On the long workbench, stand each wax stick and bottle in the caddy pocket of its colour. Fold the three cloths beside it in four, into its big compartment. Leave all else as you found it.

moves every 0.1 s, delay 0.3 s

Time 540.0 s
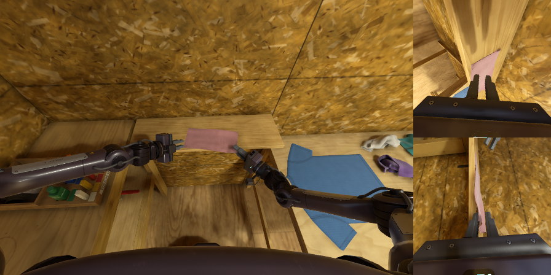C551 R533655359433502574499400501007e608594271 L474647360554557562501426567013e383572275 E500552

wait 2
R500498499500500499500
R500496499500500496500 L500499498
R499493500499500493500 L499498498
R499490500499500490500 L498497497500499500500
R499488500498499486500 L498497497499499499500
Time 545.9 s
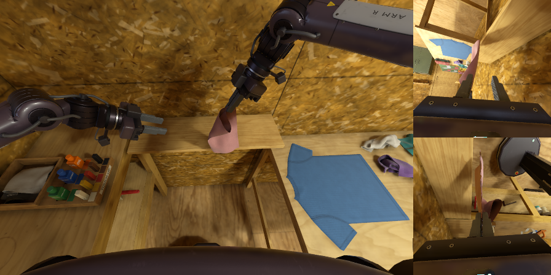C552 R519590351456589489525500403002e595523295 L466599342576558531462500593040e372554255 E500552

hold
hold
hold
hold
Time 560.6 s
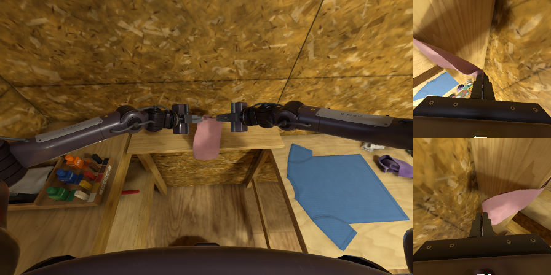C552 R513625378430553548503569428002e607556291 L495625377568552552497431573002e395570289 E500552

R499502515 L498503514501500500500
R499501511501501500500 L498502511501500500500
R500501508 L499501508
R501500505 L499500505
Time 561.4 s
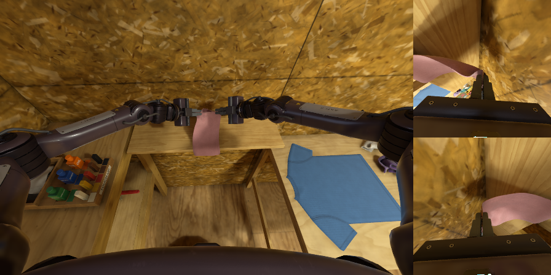C552 R513628390430552549503571429002e600558297 L494628389568551553497430571002e401572293 E500552

hold
hold
hold
hold
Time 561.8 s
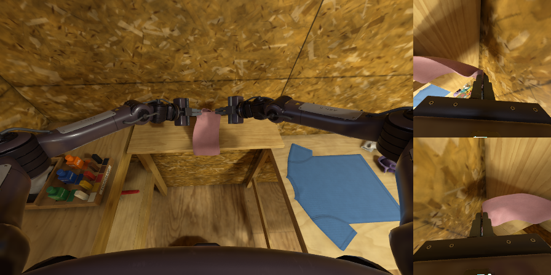C552 R512628390430552549503571429002e600559297 L494628389568551553497430571002e401572294 E500552

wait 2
R501499499 L499499499
R500499500 L499499500
R500500502 L499500501501501500500
R500501503500501500500 L499500503e506498505
R500501504 L499501504500501500500e508495508
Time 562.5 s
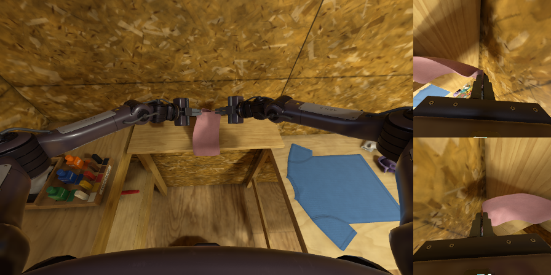C552 R512628390430552549503571429002e600559297 L493628389568551553497430571002e401572294 E500552

R500502504500502499500 L499501505500501500500e508495507
R499504503 L498504503500501500500e508497507
R499506501501502500500 L498506502500502500500e509498507
R499507497 L498507498500502500500e506500504
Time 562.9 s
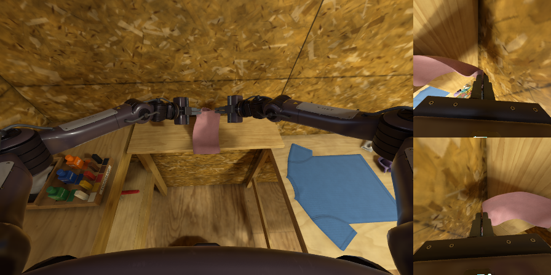C552 R512628393431552550502571429002e598559298 L493629392569550552498430571002e403570295 E500552

R499507492500501500500 L498506493e502500501
R500505486500501500500 L498504487501501500500
R500503483 L499502483
R499502482500501500500 L498502482
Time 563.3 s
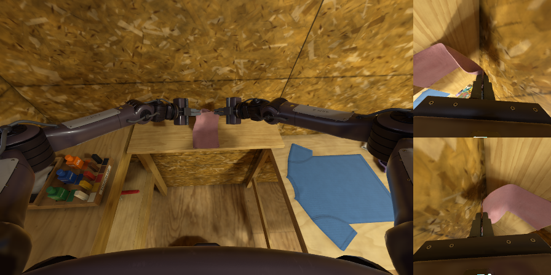C552 R511631393432552552501571429002e597561298 L493632392570551551499430571002e405569296 E500552

R500501484 L499501483500501500500
R500500485 L499501485
R501500487 L499500487
R500500489 L499500489
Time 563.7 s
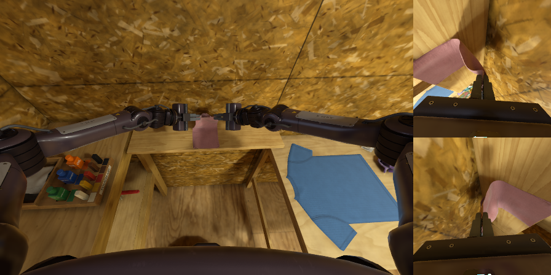C552 R511633386433552553500571429002e600561296 L492633386570550550500429571002e401569294 E500552

R500500490 L500500490
R500500492 L499499491
R500500493 L499499493
R501499495 L500499495
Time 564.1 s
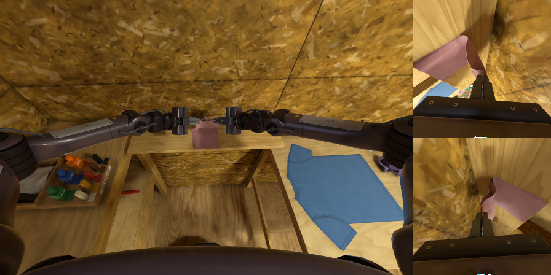C552 R511634381433552553500571429002e603561294 L492634381571550550501429571002e398569292 E500552

R501499497
hold
hold
hold
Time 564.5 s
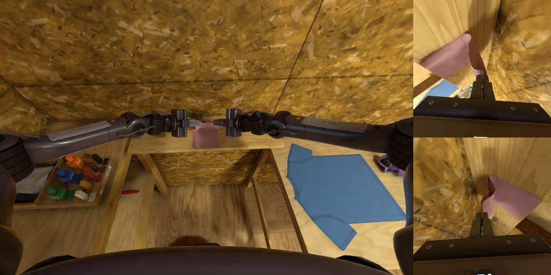C552 R511634379433552553500571429002e604561293 L492634379571550550501429571002e397569291 E500552

R500500498 L499499497
R500501497501500500500 L499500496
R500503495 L499503495501499500500
R501505494501500500500 L499505494
R501507493502499500500 L499507492502499500500
R501508492503499500500 L500508491
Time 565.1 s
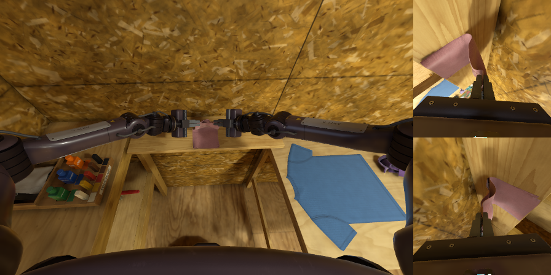C552 R511634379433552553500571430002e604561293 L492634378571550550501429571002e396569290 E500552

R500510490503499500500 L499510489503499500500
R500513489503499500500 L499512488504499500500
R500515488504499500500 L499515486504499500500
R500516487504499500500 L499516486504499500500
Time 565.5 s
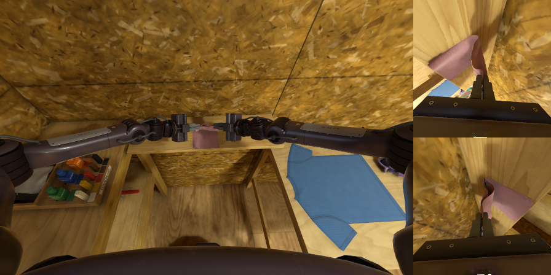C552 R511637376432551553500573431002e605563292 L492638376570549552499428569002e395571289 E500552

R501515489504499500500 L499516487504499500500
R501514490503499500500 L499515489503499500500e503506500
R500513492503499500500 L500513491503499500500e504502503
R501510494 L499510492e504502503
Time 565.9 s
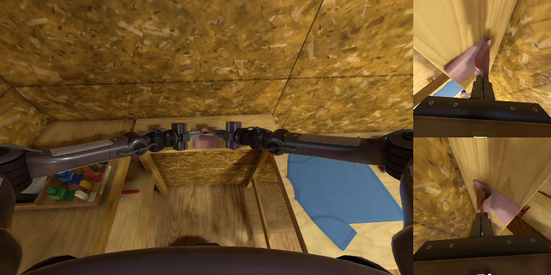C552 R511644371431548555502576435002e605568291 L492644371569546556498424565002e394575286 E500552

R501508494502500500500 L499508493502499500500e504502503
R501506495502500500500 L500506494e504501503
R501504496 L500504496501500500500e504500504
R500501498501500500500 L499502497e503499504
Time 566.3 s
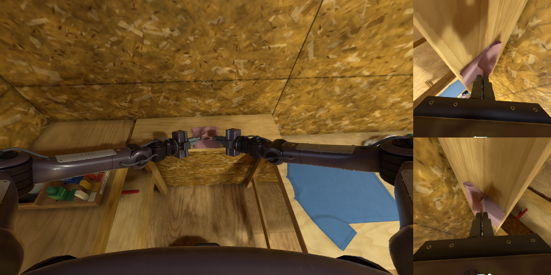C552 R510650368430546555503579438002e605571290 L492650367568544559498421562002e395577286 E500552

R500500499 L499500498e502499503
hold
R501499499
hold
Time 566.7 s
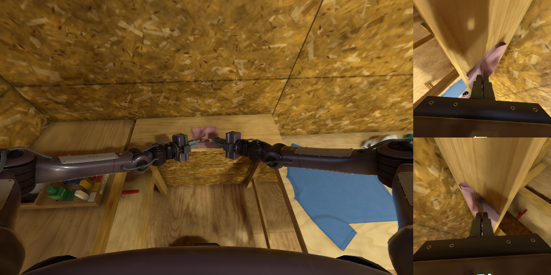C552 R510652367430544556503580440002e604573290 L492653366568543560497420561002e396577287 E500552

R501499499500500500514 L500499498500500500517
hold
hold
hold
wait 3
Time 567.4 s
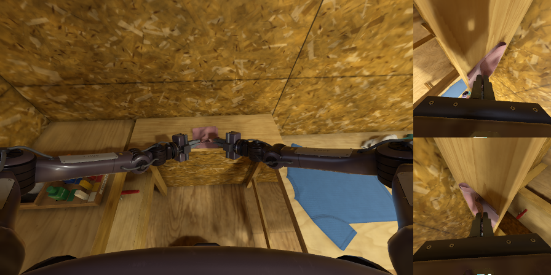C552 R510652367430544556503580440002e604573290 L492653365568543560497421561002e396576287 E500552

hold
hold
R502498497 L498498497
R504496495 L496496495
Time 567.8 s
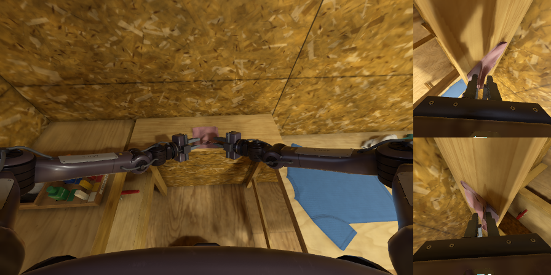C552 R511652367430544556503580440016e605573290 L491652365568543560497421561019e396576287 E500552

R506494493 L493495493
R508494491 L492494491
R510493490 L491493490
R511493491 L490493490
R511493491 L490493491
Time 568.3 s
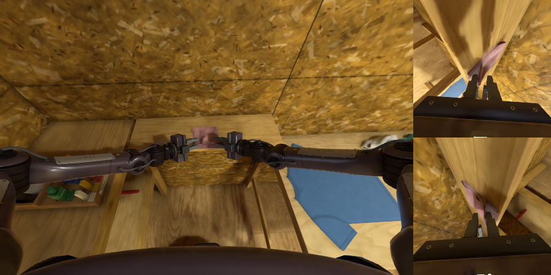C552 R512651365430544556503580440016e606572288 L490651364568543560497421561019e394575286 E500552

R509493491 L491493491
R507495493 L493495493
R505497495 L495497495
L498497497
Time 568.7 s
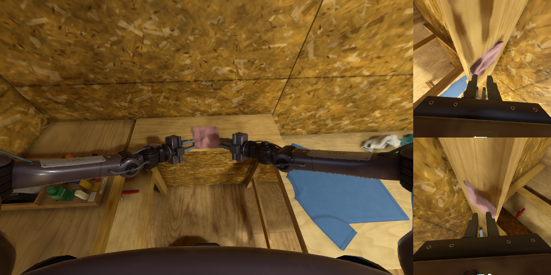C551 R517648362430544556503580440016e611569285 L485649360567543560497421561019e390573282 E500552

R501499499
R500499499
L500500499
hold
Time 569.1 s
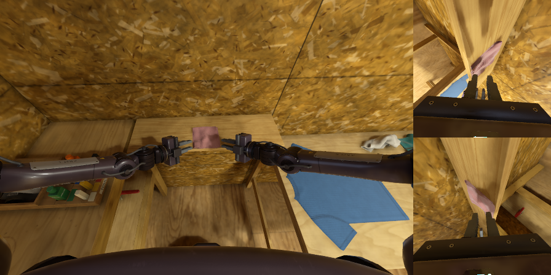C551 R519647360430544556503580440016e613568283 L483647358568543560497421561019e387571280 E500552

hold
hold
R499498499
hold
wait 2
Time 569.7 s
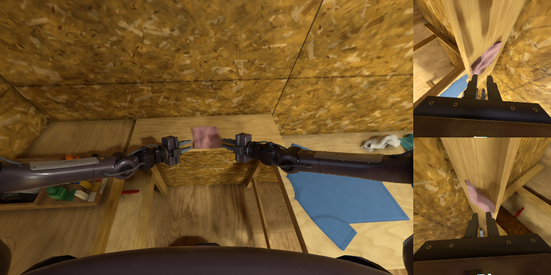C551 R519647360430544556503580440016e613568283 L483647358568543560497421561019e387571280 E500552

R501499498 L500499497499498498500
R503498497 L501498495497495495500
R506497497499500500500 L502498493493490491500
R508496496499501501500 L503498491490486486500
R510494495499501501500 L504499489488483482500
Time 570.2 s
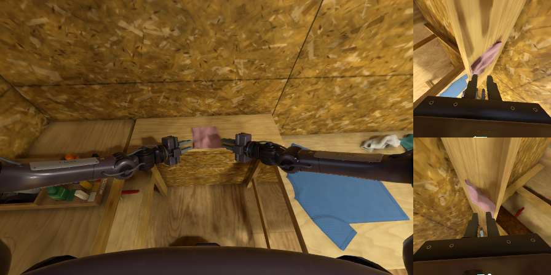C552 R519647360430544556503580440016e614568283 L483647358567543560495421561019e387572280 E500552

R513493493498501501500 L504499488487481480500
R515491493497501502500 L505499489487481478500
R518491492497502503540 L506499489487481477540
R520489491497503503540 L505500491488481477540
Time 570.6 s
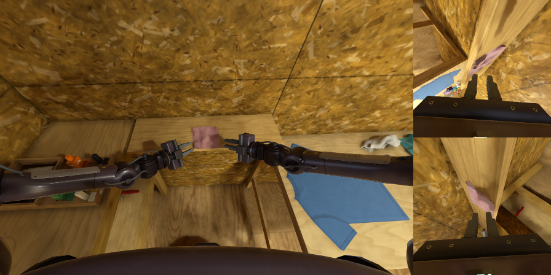C552 R523645358430545556501579439016e616566280 L484647355563539567467434568019e387576277 E500552

R523489490497503502540 L505501492489482476540e511520497
R525488489496504503540 L506501492490482475540e513521498
R527488488495506503540 L506502493491482475540
R529488487495508503540 L506503493491483475500
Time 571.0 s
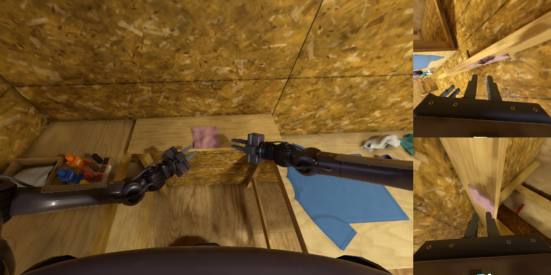C551 R530641355430545556496576435016e621563273 L486647351554533578430466563019e389584274 E500552

R530488486496510504540 L506503494492483474500
R530489486496511504540 L506503496493483473500
R530490487495512504540 L507504497494484473500
R528490488495512503540 L507505498495485473500
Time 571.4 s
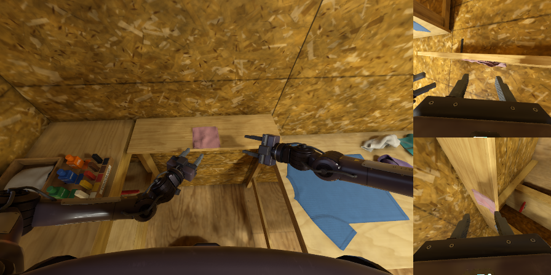C551 R543636351434546559487571431057e627559261 L489648348543527586410507543059e394594271 E500552

R526491488496511503527 L507505498496485473500
R523491490497510503500 L507506499497485472500e532524492
R521493491497509502500 L508507500498485471500e534522492
R519494491497508502500 L508507501499486471500
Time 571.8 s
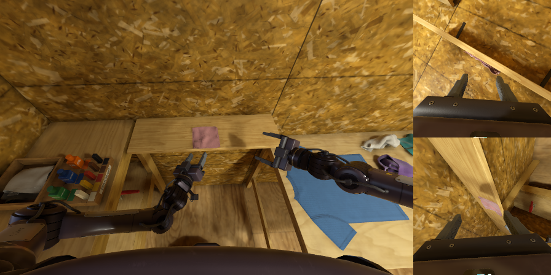C551 R556632345443547567470564430097e631555247 L492650347531521593414548518060e404606268 E500552

R516494492497507502500 L508508502500486471500
R513495493498506501500 L509508503501487471500
R511495494499505501500 L510508503502488472500
R509496495499504501500 L508508504502489474500e543512483
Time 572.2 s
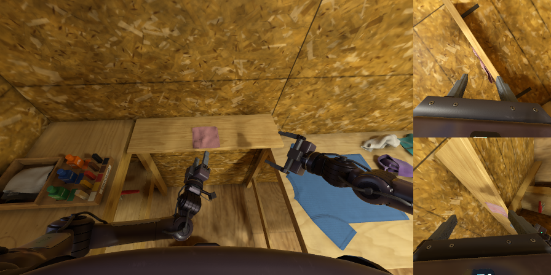C551 R566629341451548573458560432110e632553236 L496654347516514598442581498060e419616263 E500552

R506497496499503501500 L507508503502490477500
R504497497499502500500 L504506501502493484500
R501498497499502500500e500502497 L502502501501496491500
Re500502499 L500501501500499496500
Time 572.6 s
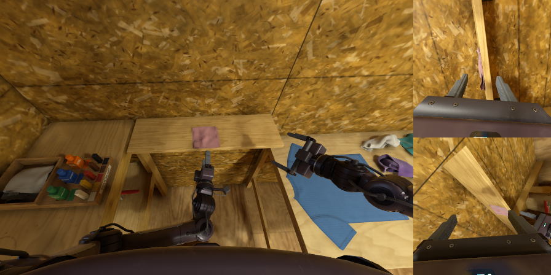C551 R572627339456549575451557434110e631551230 L501657350502507600482598493060e437623256 E500552

R499499499 L499500500500500498500
hold
hold
hold
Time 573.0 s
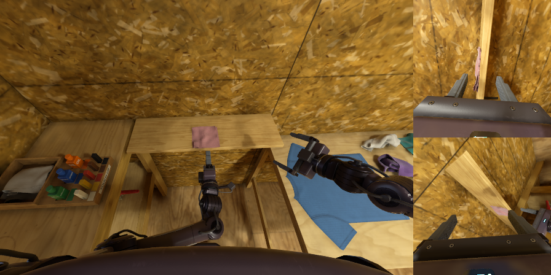C551 R573626338458550576449556435110e631551228 L502659351496506600499600494060e444624254 E500552

hold
L499498500
hold
R498499499 L498499500
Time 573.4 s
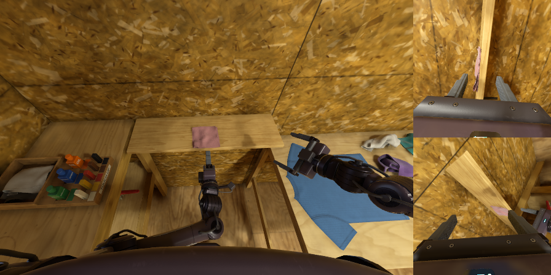C551 R573626338458550576449556435110e631551228 L502659351496506600500600494060e445624254 E500552

hold
hold
hold
L499500501
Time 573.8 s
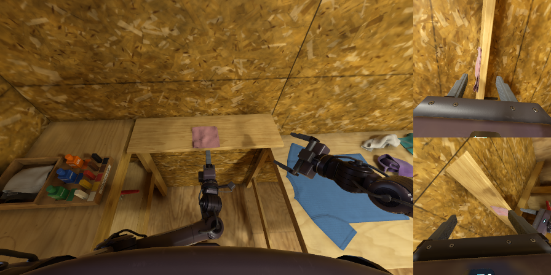C551 R573626338458550576449556435110e631551228 L502659351496506600500600494060e444624254 E500552

L499500503
L498500507
L498502511
L498504515
L497504518
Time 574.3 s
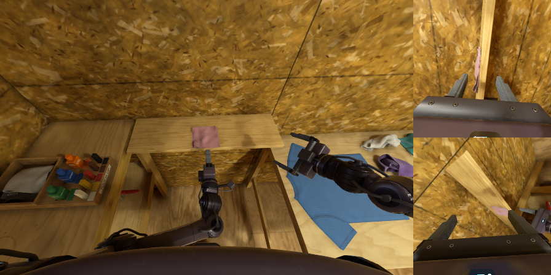C551 R573626338458550576449556435110e631551228 L502659352496506600500600494060e445624255 E500552

L497504519
L498506517500500500500
L498505514
L498504510
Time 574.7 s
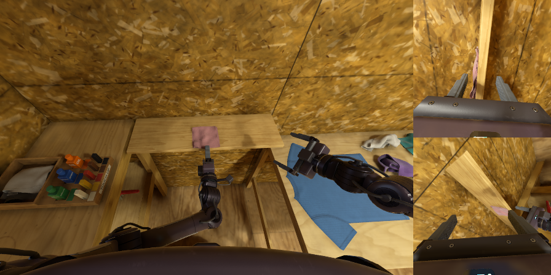C551 R573626338458550576449556435110e631551228 L501661360496506600500600494060e447623258 E500552

L498503507
L498501504
L498502501
L499504499
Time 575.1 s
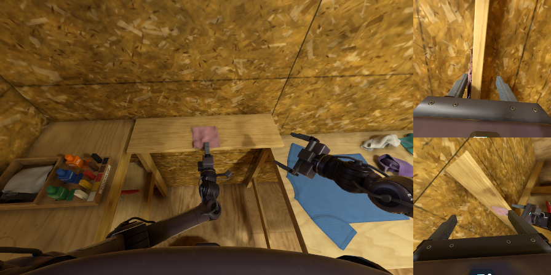C551 R573626338458550576449556435110e631551228 L501664366496505600500600495060e451621261 E500552

hold
hold
L499500496
L499500494
